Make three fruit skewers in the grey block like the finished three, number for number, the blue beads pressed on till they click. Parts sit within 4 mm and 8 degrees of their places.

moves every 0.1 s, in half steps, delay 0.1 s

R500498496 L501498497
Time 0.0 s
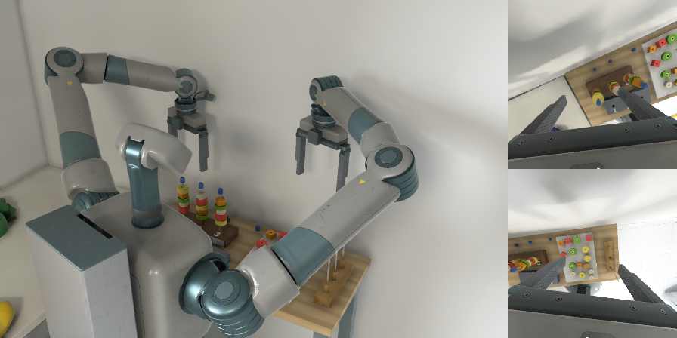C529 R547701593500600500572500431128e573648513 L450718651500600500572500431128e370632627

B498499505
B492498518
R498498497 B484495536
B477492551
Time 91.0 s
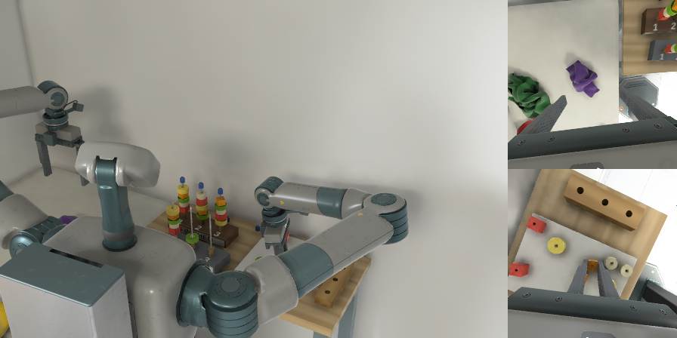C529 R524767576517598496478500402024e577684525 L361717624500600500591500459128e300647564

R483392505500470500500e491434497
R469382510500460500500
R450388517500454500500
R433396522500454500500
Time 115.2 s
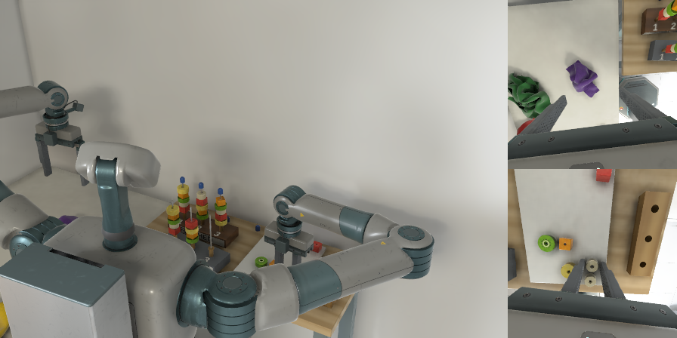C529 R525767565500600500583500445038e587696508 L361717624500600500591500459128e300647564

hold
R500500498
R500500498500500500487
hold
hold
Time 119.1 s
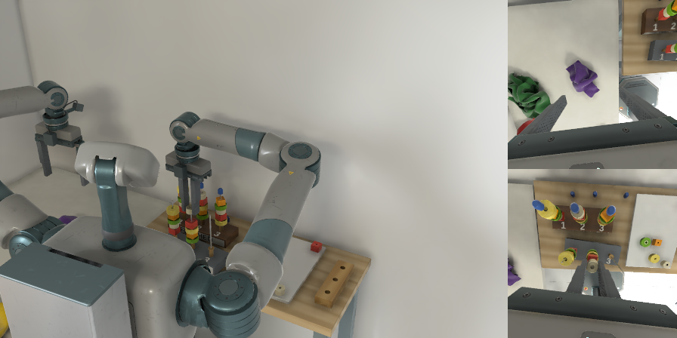C529 R455735601500600500584500445027e529671560 L361717624500600500591500459128e300647564

R501528496
R500514498
R502506498
R502502498500500500513
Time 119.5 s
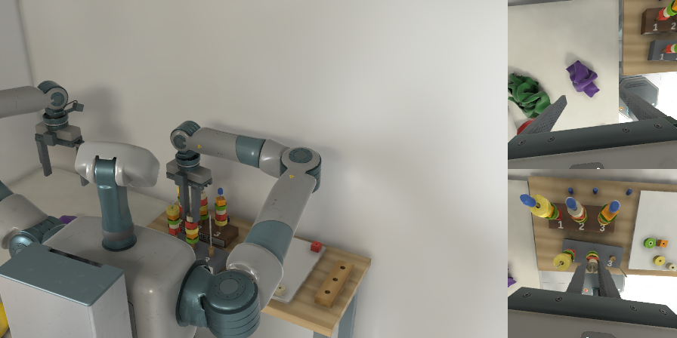C529 R455738601500600500583500445027e530674560 L361717623500600500591500459128e300647564

hold
hold
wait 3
R503458495
R509420492e500450488
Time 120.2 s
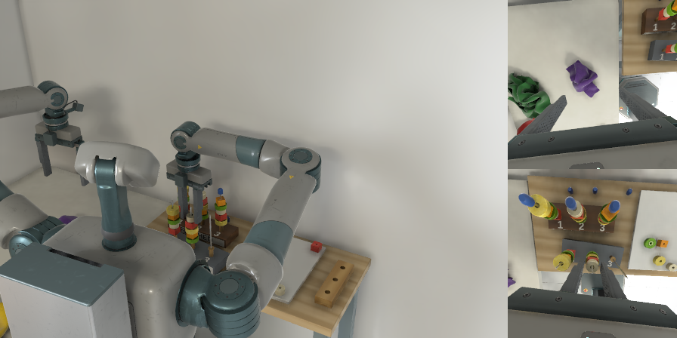C529 R455738601500600500583500445040e530673560 L361717624500600500591500459128e300647564

R527390481
R549392467
R578428450
R601472438
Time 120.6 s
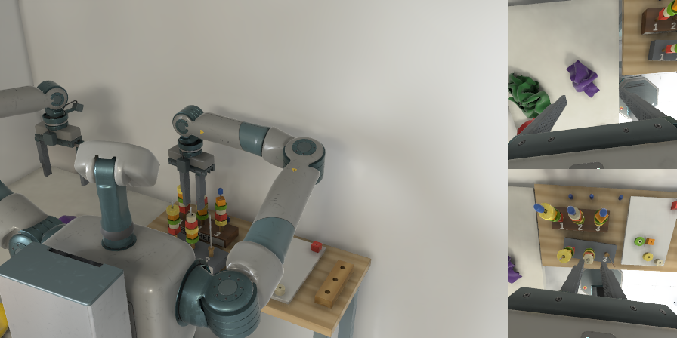C529 R460721598500600500583500445040e536663555 L360717623500600500591500459128e300647564

R611518430500500500500
R613542429500500500508
R609558430e606538433
R608562432e603542427
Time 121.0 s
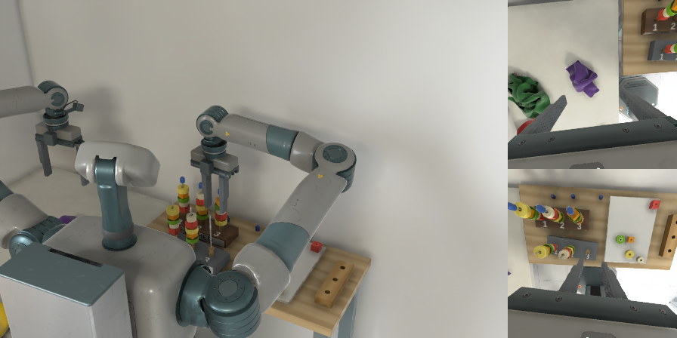C529 R479724587500600501583501445048e555667543 L361717624500600500591500459128e300647564

R606562431
R606564433
R602572435
R593584441
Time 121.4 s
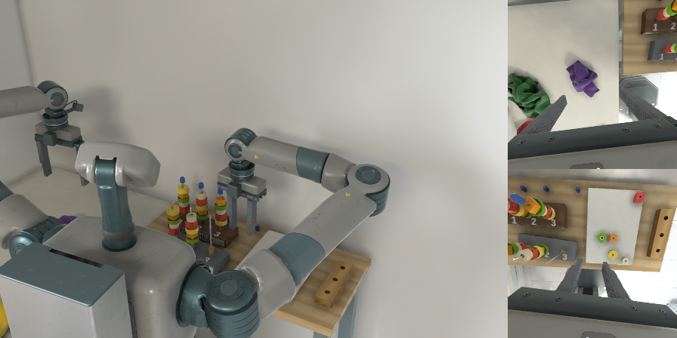C529 R497735576500600501583501445048e572676529 L361717623500600500591500459128e300647564

R573598453
R551606467e539566457
R529596481e522556476
R514572489
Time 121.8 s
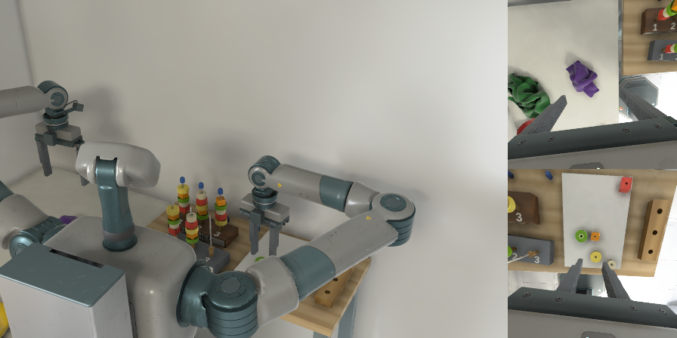C529 R509752568500600500583500445048e580687520 L361717623500600500591500459128e300647564

R505540495
hold
R500504498
hold
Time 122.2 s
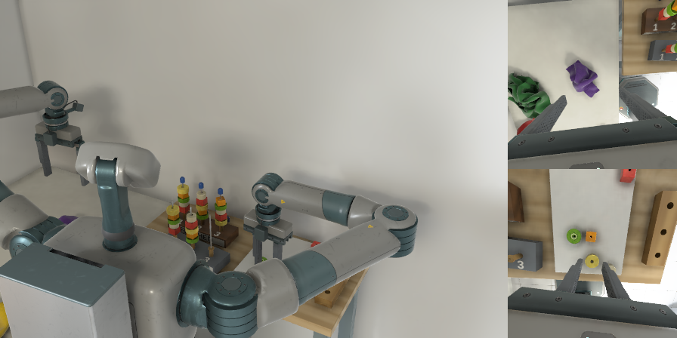C529 R511759568500600500583500445048e581690520 L361717623500600500591500459128e300647564

hold
R502518498
R502536498
R502544498
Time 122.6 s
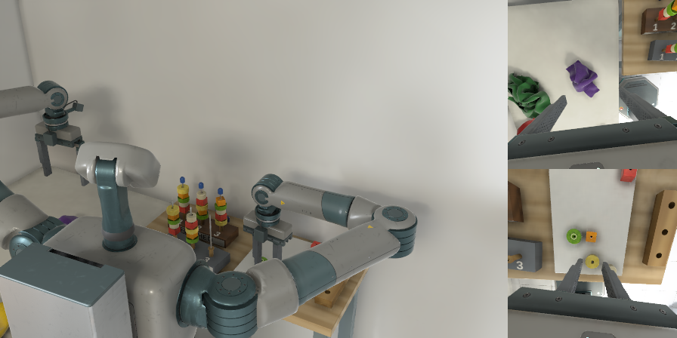C529 R510762568500600500583500445048e581692520 L361717624500600500591500459128e300647564

R502538498
R500526498
R500514498
R500506498
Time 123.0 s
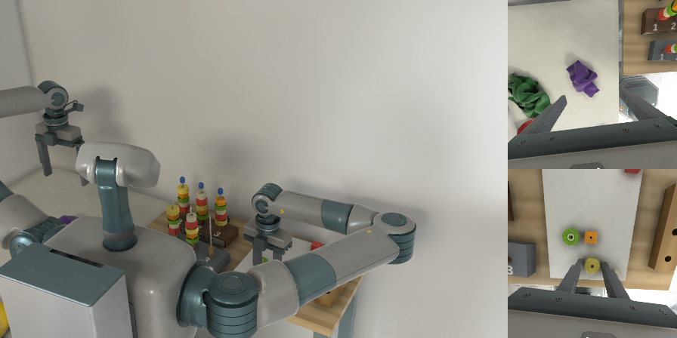C529 R510767568500600500583500445048e581696520 L361717624500600500591500459128e300647564

hold
hold
R502500498500500500486
hold
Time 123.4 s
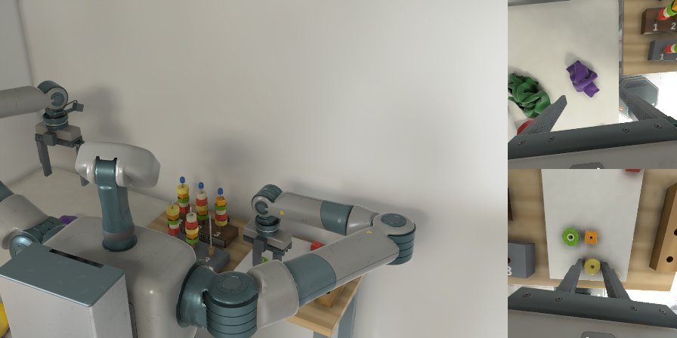C529 R510768568500600500583500445040e581696520 L361717624500600500591500459128e300647564

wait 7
R502500498
hold
hold
R500462498500508500500
R494422501500516500500
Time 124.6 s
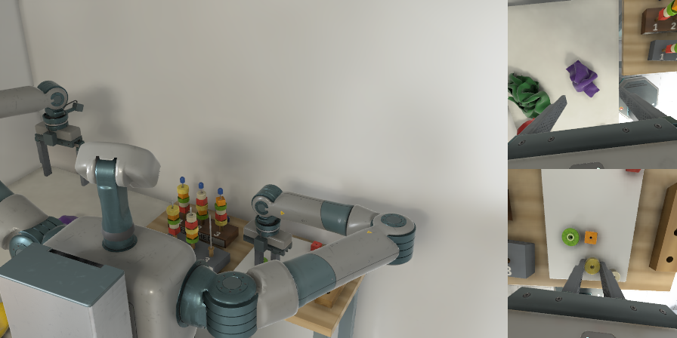C529 R511765568500600500582500443036e581695520 L361717624500600500591500459128e300647564

R481384507502526500500e488426514
R468374516500532500500e475418529
R450376527500536500500e457414546
R434386538500538500500
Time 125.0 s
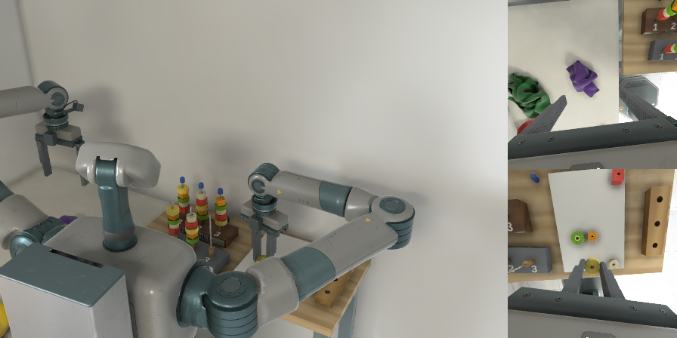C529 R506747571500600500572500431036e577682524 L361717623500600500591500459128e300647564

R417402545500538500500
R405418551500540500500
R398428557500540500500
R397436559500540500500
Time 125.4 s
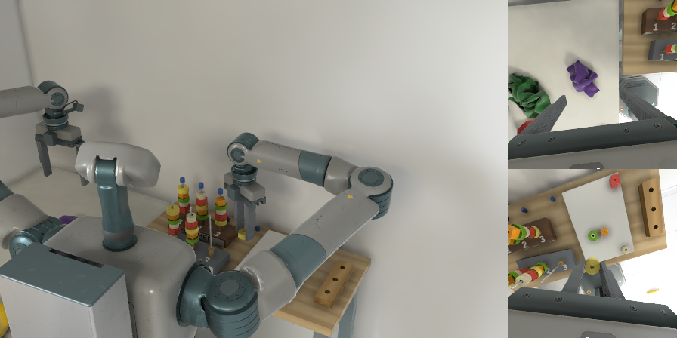C529 R490731580501600500554499416036e563671537 L361717624500600500591500459128e300647564

R397440559500538502500
R402446554502534502500e405454558
R422468542502524502500e423468544
R448492527502514500500
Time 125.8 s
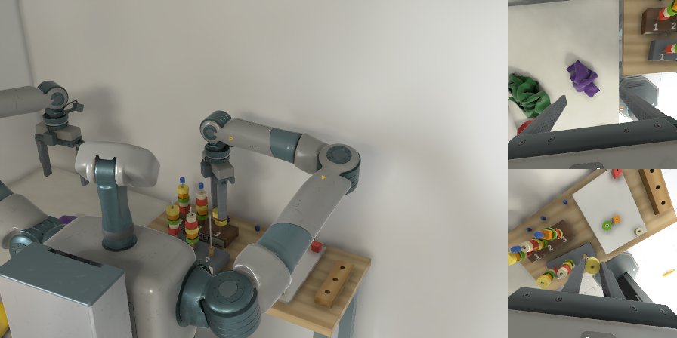C529 R472722590501600500534499406036e547663548 L360717624500600500591500459128e300647564

R474504513
R492504503502502502500
hold
hold
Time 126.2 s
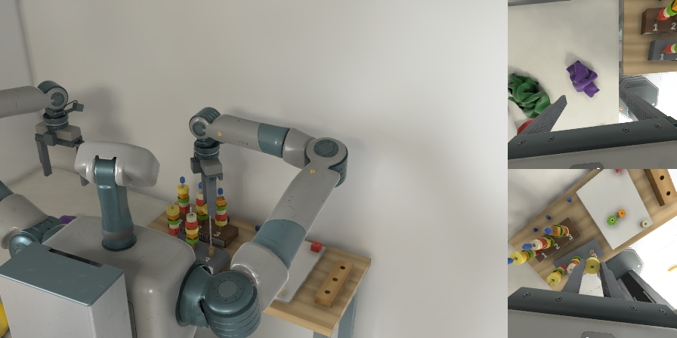C529 R470723591500600500533500405036e544662550 L361717624500600500591500459128e300647564

hold
R500514498
R500532500
R502556500
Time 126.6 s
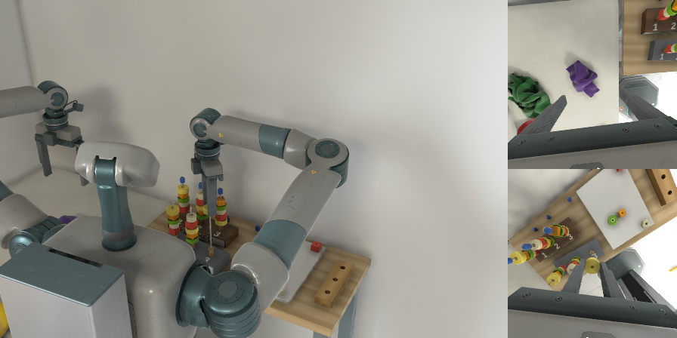C529 R470725591500600500533500405036e544664550 L360717623500600500591500459128e300647564

R502574500
R502594498
R501604496
R499602496
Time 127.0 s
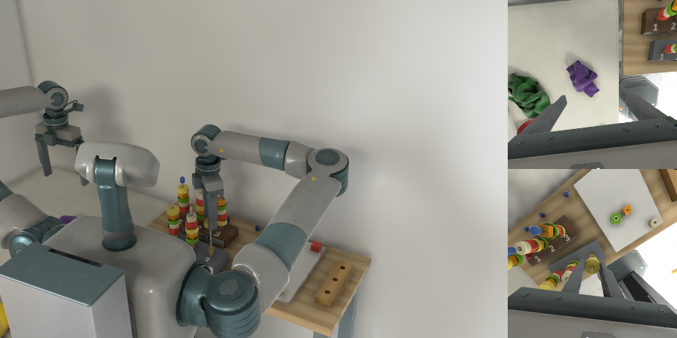C529 R470740592500600500533500405036e546673552 L361717624500600500591500459128e300647564

R499590496
R500566498
R502546498
R502526498
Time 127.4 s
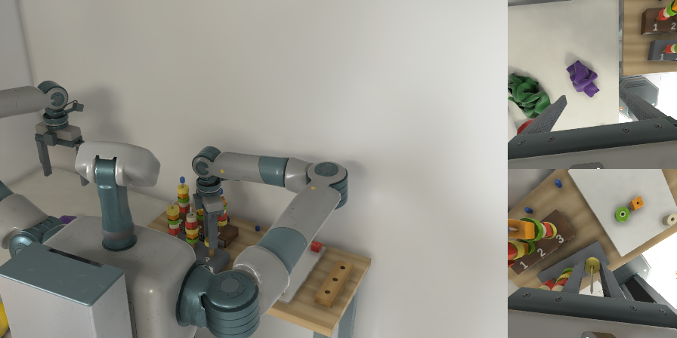C529 R470754592500600500533500405036e546681553 L361717624500600500591500459128e300647564

R502514498
R502506498
R501502496500500500512
hold
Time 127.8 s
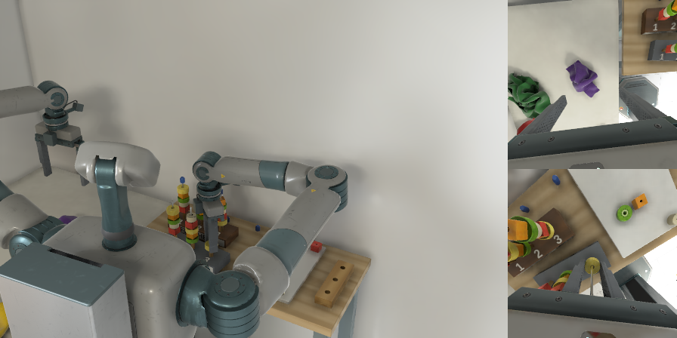C529 R470756592500600500533500405037e546683553 L361717623500600500591500459128e300647564

hold
R500500498
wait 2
R508462499500496500500e499474496
R523430502502490498500e508450486
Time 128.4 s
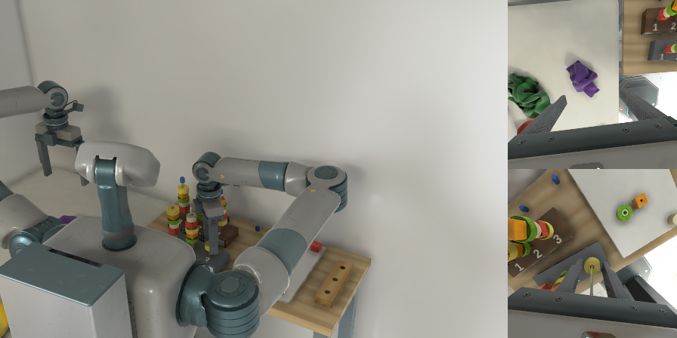C529 R470755591500600500533500406048e546682553 L361717624500600500591500459128e300647564

R556420508503480495500e528450473
R592442512505474495500
R619474518505470495500
R631498519505468493500
